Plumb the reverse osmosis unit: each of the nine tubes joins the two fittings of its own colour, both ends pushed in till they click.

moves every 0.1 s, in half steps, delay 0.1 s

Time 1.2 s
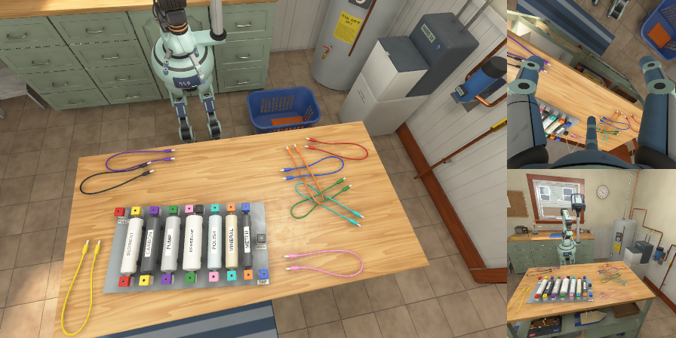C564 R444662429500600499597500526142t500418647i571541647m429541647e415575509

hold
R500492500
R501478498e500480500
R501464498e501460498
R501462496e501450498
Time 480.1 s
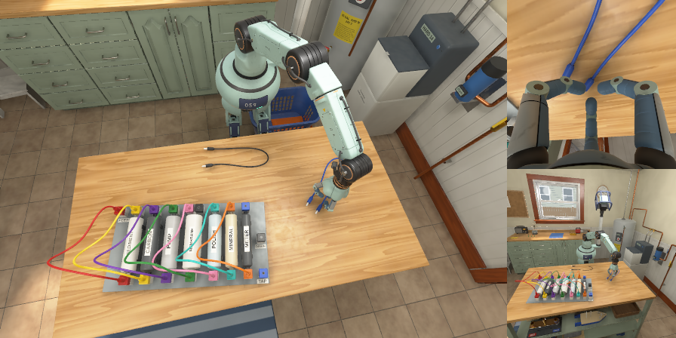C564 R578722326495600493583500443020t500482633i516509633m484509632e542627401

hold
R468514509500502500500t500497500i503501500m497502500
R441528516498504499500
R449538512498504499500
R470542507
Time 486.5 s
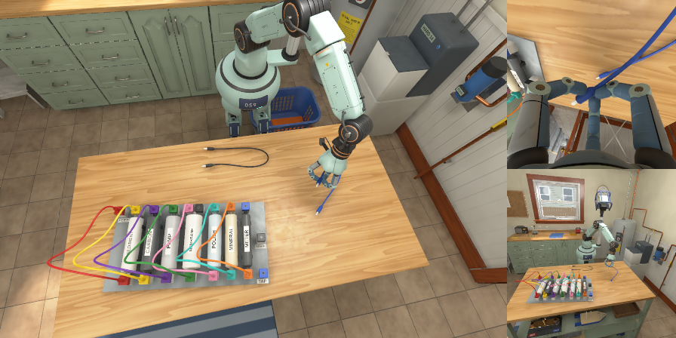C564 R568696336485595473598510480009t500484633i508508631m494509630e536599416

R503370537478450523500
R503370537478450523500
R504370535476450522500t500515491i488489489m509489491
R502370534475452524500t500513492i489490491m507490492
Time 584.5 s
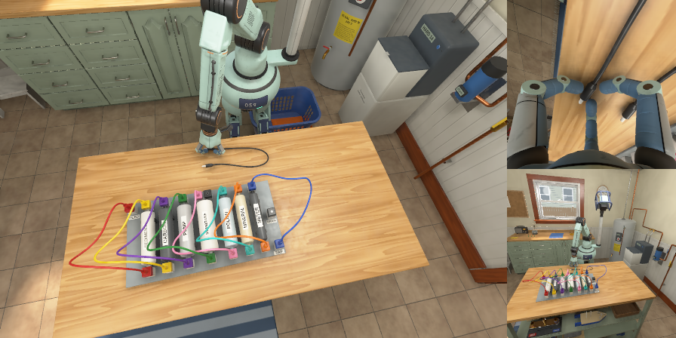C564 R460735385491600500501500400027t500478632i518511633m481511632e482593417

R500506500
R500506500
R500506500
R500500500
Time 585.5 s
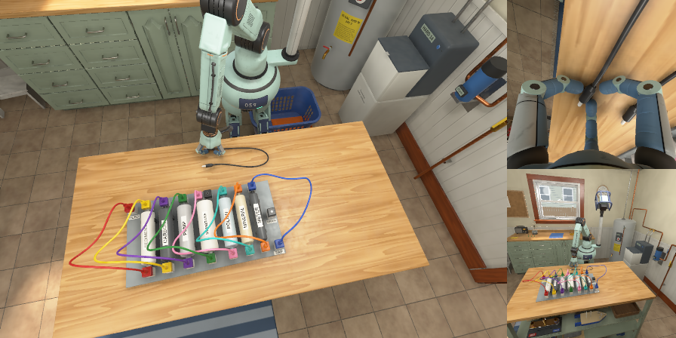C564 R460736385491600500501500400026t500478632i518511632m481511632e482593416

Ri496497500
Rt500505500m504498500
Rt500498500i496498500m499500500
Rt500499500i499500500m501499500
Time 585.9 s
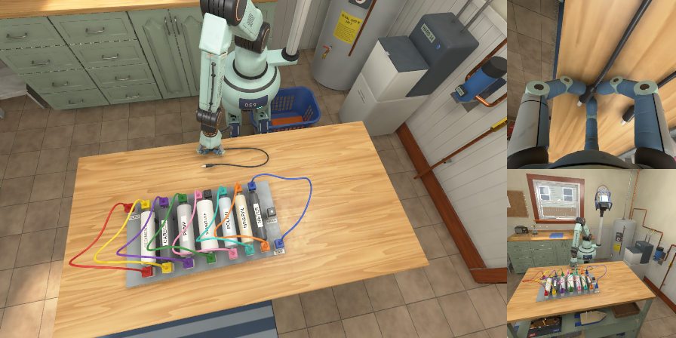C564 R460736385491600500501500400019t500482633i515508632m484509633e482593416

Rt500505497i494497496m507495496
Rt500511494i488493491m514492491
Rt500509495m511493492
Rt500509495m509494493
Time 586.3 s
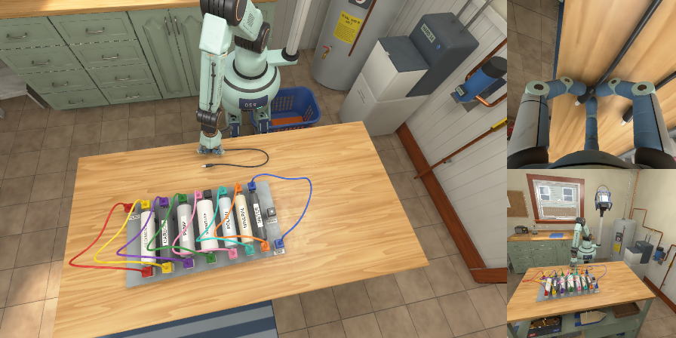C564 R460736385491600500501500400012t500483632i510507630m490508630e482594416

Rt500510495i492493494
R500502500i492493494m506493495
Rm506493495
hold
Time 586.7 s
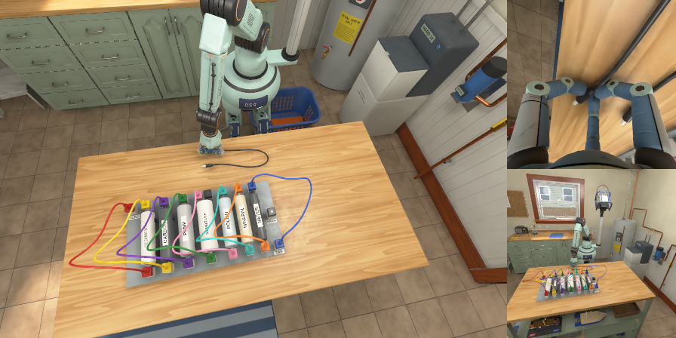C564 R460736385491600500501500400010t500483632i509507630m493508629e482594416

R500502500
hold
R500502500
Rt500512494i489492492m507491494
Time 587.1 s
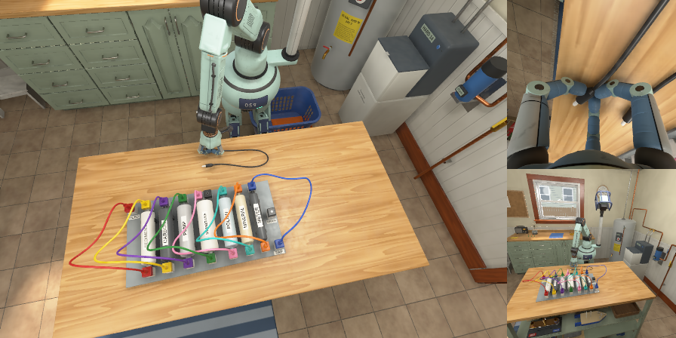C564 R460736385491600500501500400010t500484632i509507630m494509629e482594416

Rt500510494i491493493m505492495
Rt500512494i489492492m507491494
R500496500t500513492i488490490m509490491
R500488500t500514491i486489488m510489490
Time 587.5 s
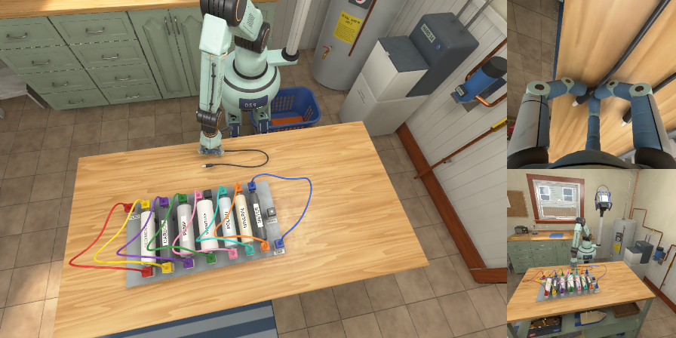C564 R460736385491600500501500400009t500484632i509508631m494509630e482594416

R500480500t500513492i488490490m508490491
R500476500t500511494i491492493m505491495
R500470500
R500466500
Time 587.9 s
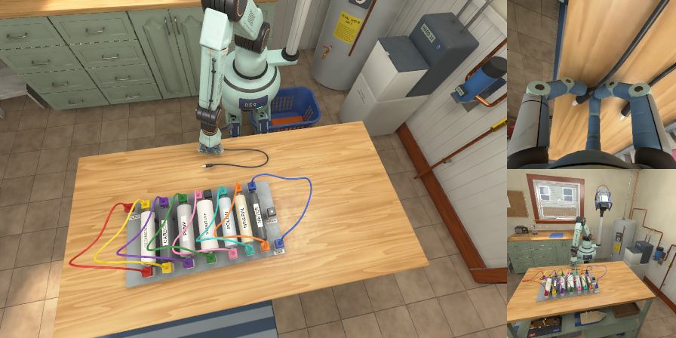C564 R460732385491600500501500400009t500484632i508507631m495509630e483591418

R500478500m505491494
hold
R500500500
hold
R497496500500502497500
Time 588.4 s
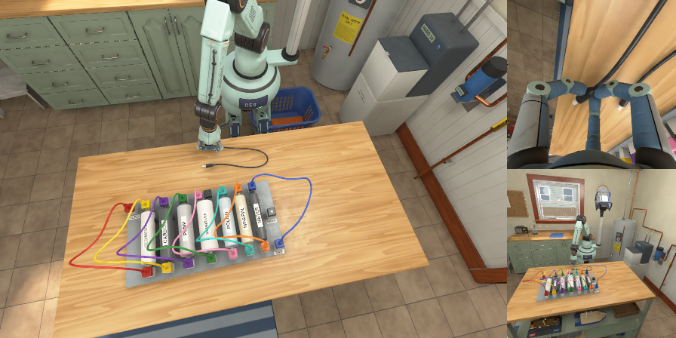C564 R460728385491600500501500400009t500484633i508508631m495509630e484588421

R483472503492510487500
R466444505482520477500
R448412509473530465500
R436392510468538456500
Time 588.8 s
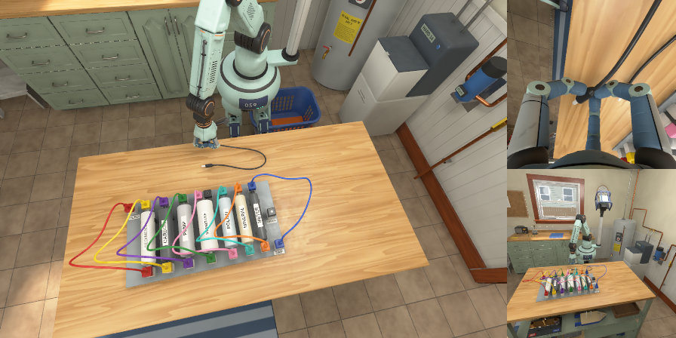C564 R455719385503600492490492401009t500484633i508508631m495509630e479582432

R431384506463540453500t500513492i489491490m507490492
R426386505463540453500t500514492i487490489m509489491
R419390505464540451500t500516490i486489487m510488489
R410396503464540451500
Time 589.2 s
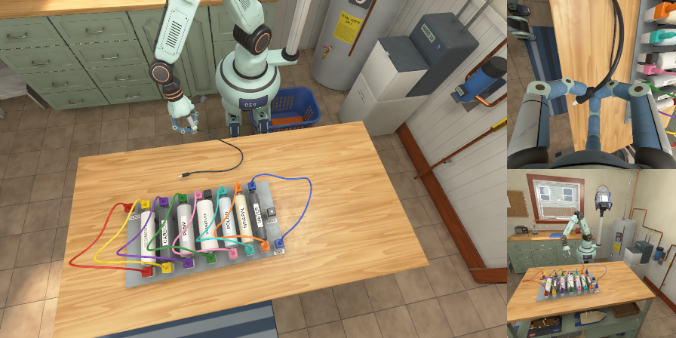C564 R442697386526590466461478411009t500484633i508508631m495509630e474578444

R402404502464540451500
R396414500464540451500
R388424497462540450500
R382432495462542450500
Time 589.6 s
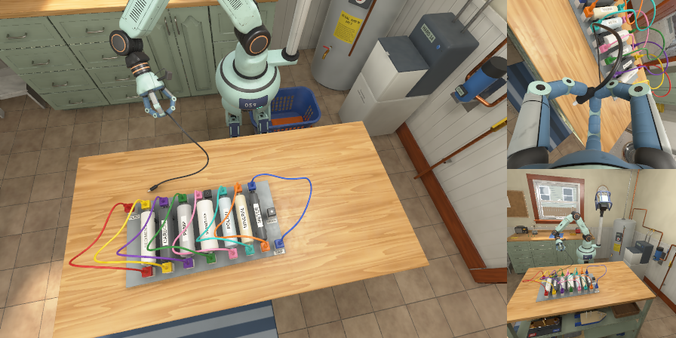C564 R419673385540561432425479437008t500485633i508508631m496509630e456583452

R380438494464542448500
R382442492464542448500
R384442479462542450500
R395446467467542453500
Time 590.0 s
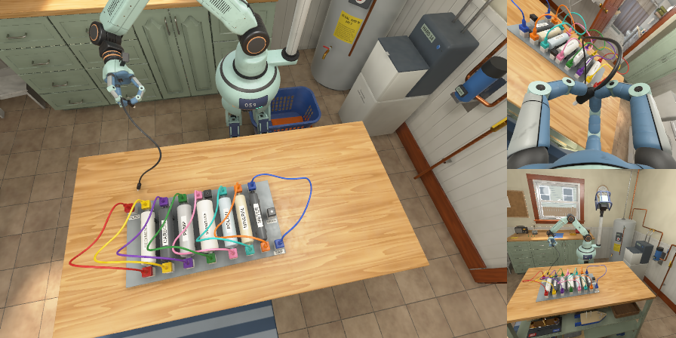C564 R393658383532526409406498467008t500485633i508508631m496509630e441593455

R433460453496540462500
R478474442529534471500
R514486438549534481500
R527496440556538484500
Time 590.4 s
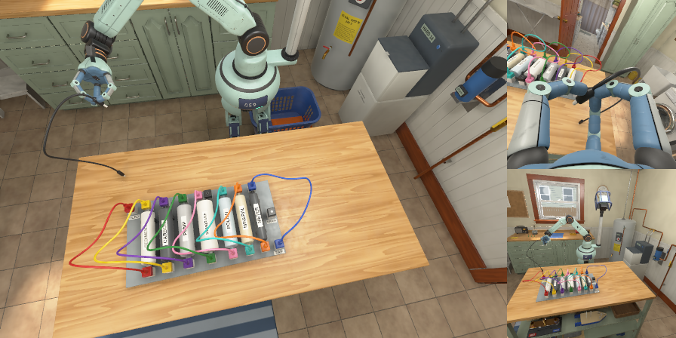C564 R381649372511525404402521494008t500485633i508508631m495509630e449587452

R534502443554544488500
R542506444548550493500
R548506441537558500500
R547506443525560506500
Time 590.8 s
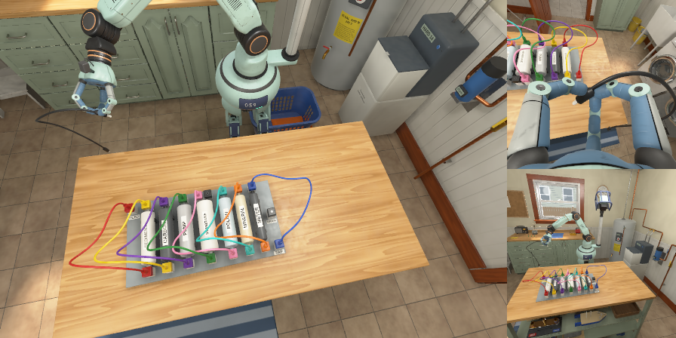C564 R387651362488556418408524530008t500485633i508508631m495509630e465579449

R538504456511546508500
R523502472501526508500
R514504481498516506500t500514492i487490489m508489491
R513504482498514506500t500511493i490491492m505490493
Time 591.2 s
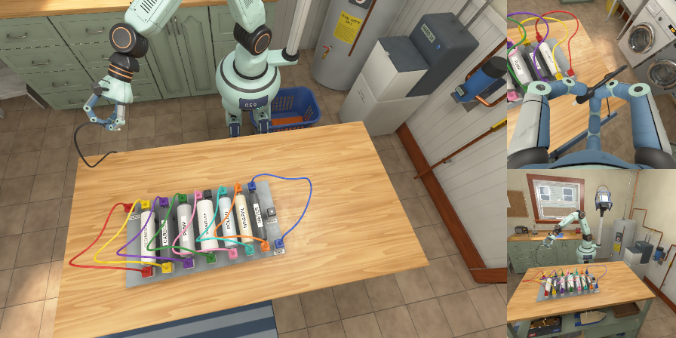C564 R394651353458561433423516562008t500485633i508508631m495509630e479575447

R514502481497516508500
R517504483498516506500t500512493
R517510487499516504500m506490493
R515508484497518508500
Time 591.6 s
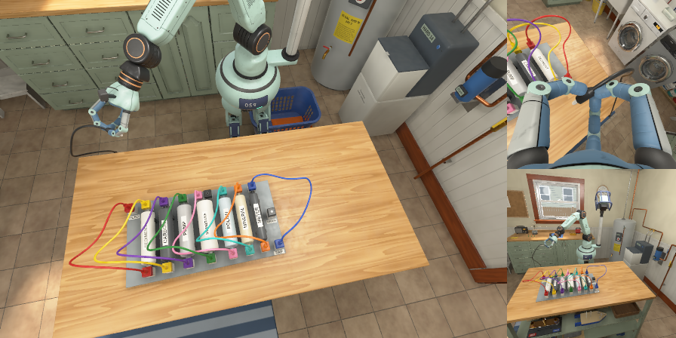C564 R397652349448558437430514570008t500484633i508508631m495509630e482575445

R532512464484526518500
R553520445470536527500t500513492i489490490m507489492
R572522434449534535500t500514491i487489488m509488490
R575532446445522534500t500516490i486489487m510487489
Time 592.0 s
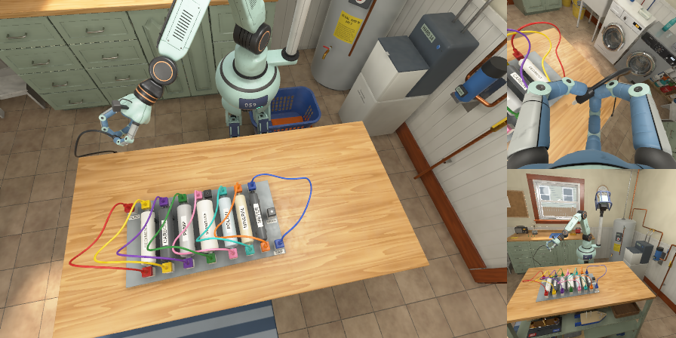C564 R402654343432546443442515580008t500484633i508508631m495509630e485577439

R575542463463490527500
R580554472487462520500
R581560488503450517500m511487488
R580566499508448516500
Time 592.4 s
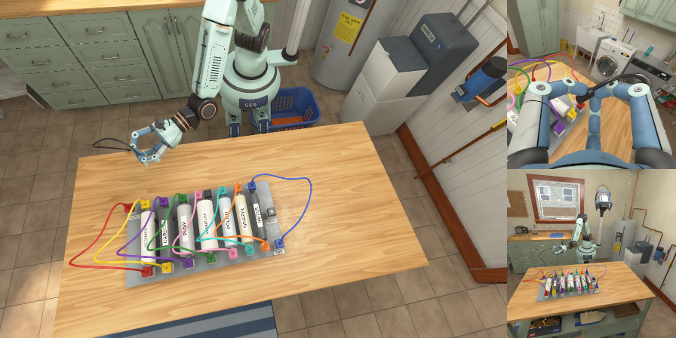C564 R422663333433514427431523568008t500485633i508508631m495509630e486585425

R578570508508448516500
R575572513508448516500
R574572515509446514500
R574572515509446514500
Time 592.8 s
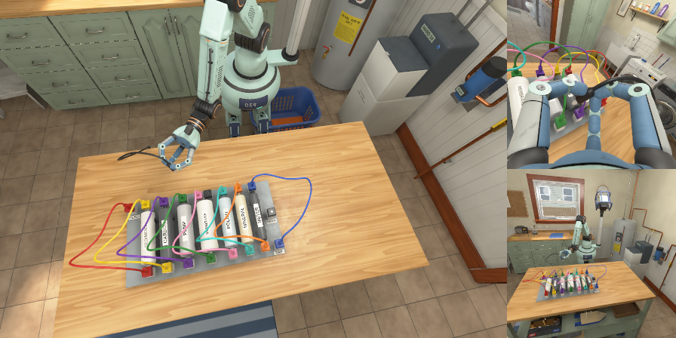C564 R439676334459512410410512542008t500485633i508508631m495509630e482589421

R572570514508446516500
R569570511507448518500
R556566502507466520500
R541564488505484524500
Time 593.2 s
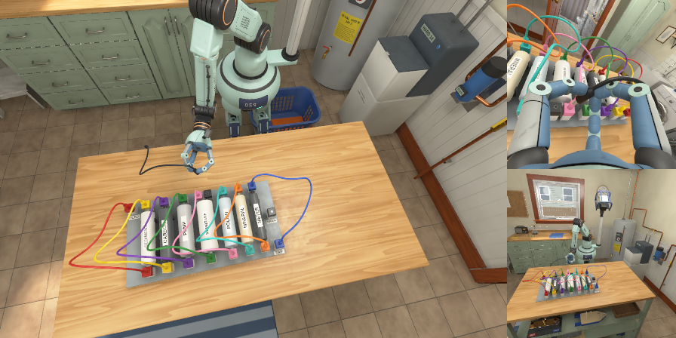C564 R456691336495514401400500505008t500485633i508508631m495509630e474597415

R524558471504494525500t500514491i487489488m509488490
R509552462502498524500t500512493i490491492m506490493
R501540466500498520500i489491491m507489492
R498528476502500514500t500514491i488490489m509489490
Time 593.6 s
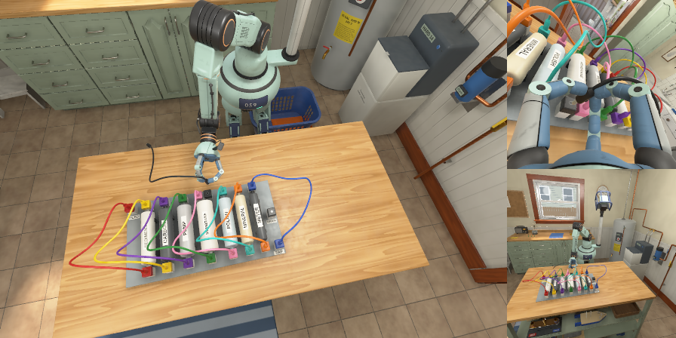C564 R463703331500516401402483498008t500485633i508508631m495509631e474608407

R498514486501500508500t500514492i488490490m508489491
R500506493t500512493i490491492m506490493
R500502497
Ri490491491
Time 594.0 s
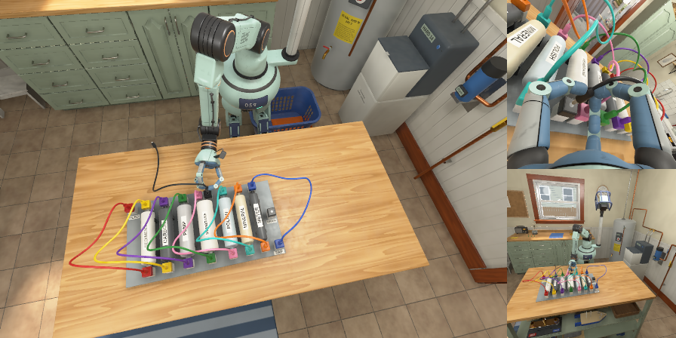C564 R463707328499516401403476497008t500485633i508508632m495509631e474612404

hold
R500500500
hold
hold
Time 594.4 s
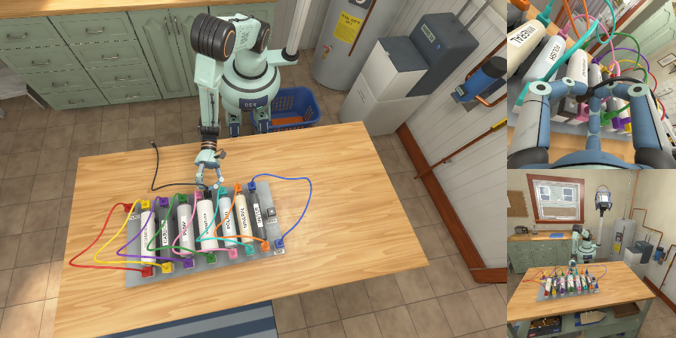C564 R463707327499516401403476497008t500484633i508508632m495509631e474612404

hold
hold
R498502499501500506500
R498506496501498508500
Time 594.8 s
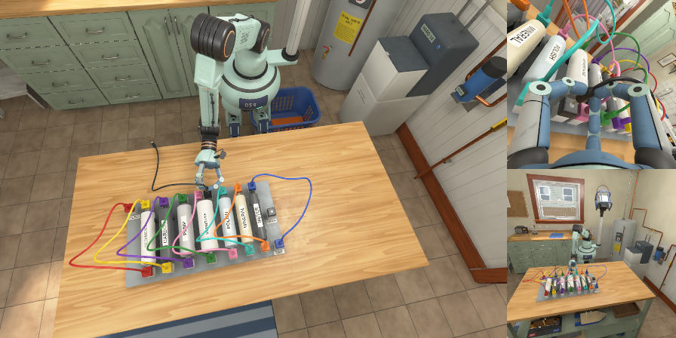C564 R462708327499516401403474497008t500484633i508508632m495509631e474612404

R498506496
R498506499
R500508500499500502500
R500508500
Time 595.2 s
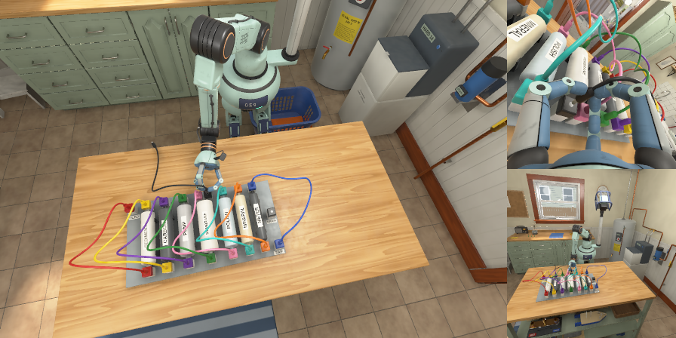C564 R462709327499516401404472496008t500484633i508508632m495509631e473613403

R498508499
R497508498
R497508498
R498506499
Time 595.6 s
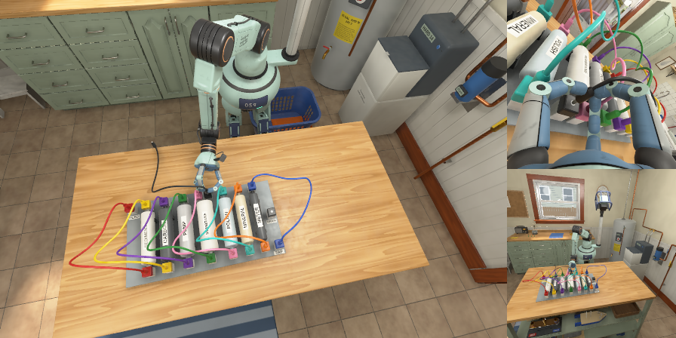C564 R462711327499516401404472496008t500484633i508508632m495509631e473615402

R500508500
R500510503t500514491i488490489m508489491
R500512503t500515490i487489487m510488489
R500514503t500516489i485488486m511487488
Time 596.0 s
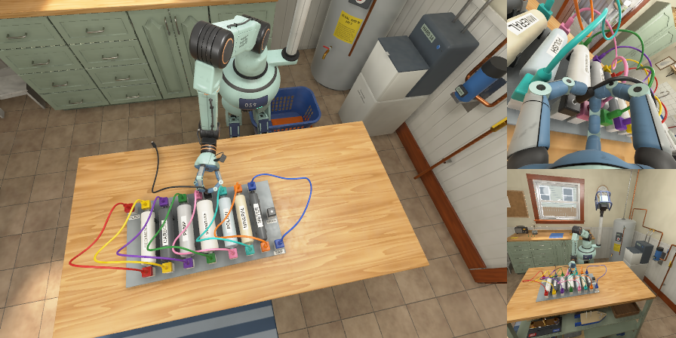C564 R462712327499516401404472496008t500485633i508508632m495509631e472616402

hold
hold
hold
hold
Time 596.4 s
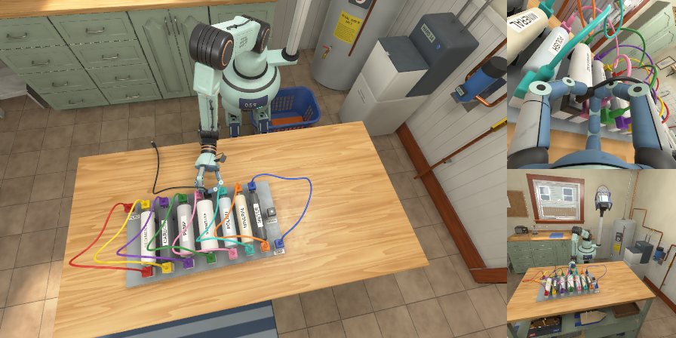C564 R462713327499516401404472496008t500485633i508508632m495509631e472617401

R502504501513500500500t500522484i479485478m517483480
R500504503523500499500t500524481i476483473m520482475
R500502503527500500500i476483472m520482474
R500504503527500500500t500524481m519481474
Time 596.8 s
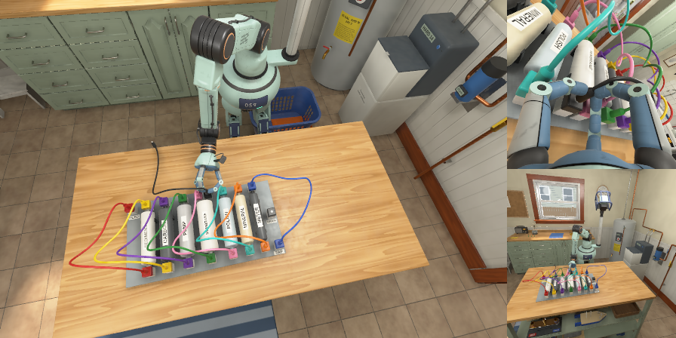C564 R462713327499525403404472494008t500485633i508508632m497510631e473613403

R499504504528500499500t500525480i475483472m519481473
R499504504528500499500
R499504504527500500500
R500506507526500499500
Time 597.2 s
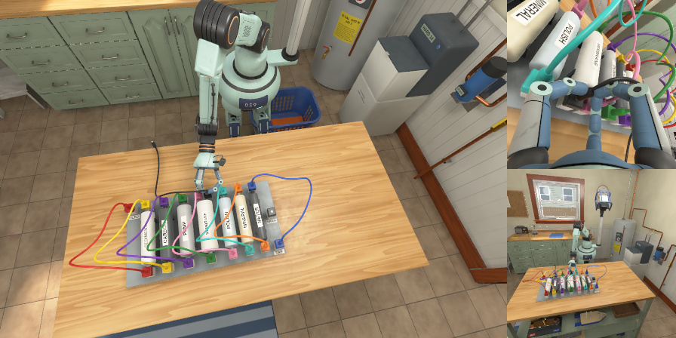C564 R462713326499545411404474488008t500485634i508507632m497510631e477603409

R500512507518500499500
R500520507t500526478i474482472m520480473
R500528507
R500534507
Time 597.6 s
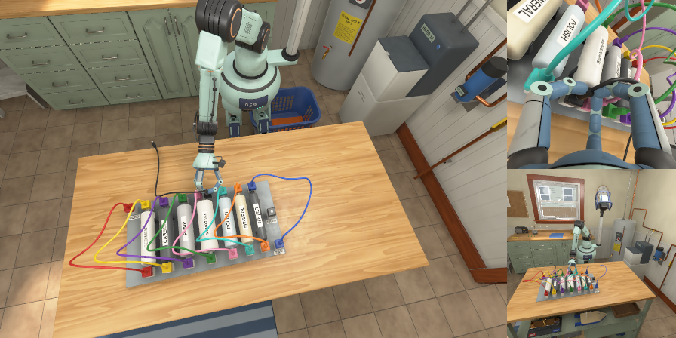C564 R462713326500549413404476487008t500485635i509507632m498510631e478602410

R500540507
R498546506509500502500
R498552506
R498558506
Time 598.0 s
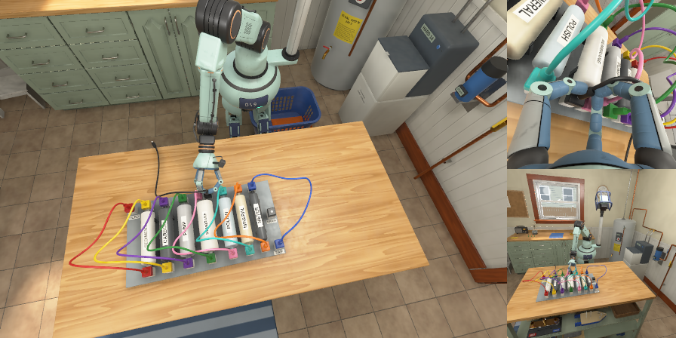C564 R462714327500549413404476487009t500485635i510507632m500510631e478602409

hold
hold
R498538503
R498528503
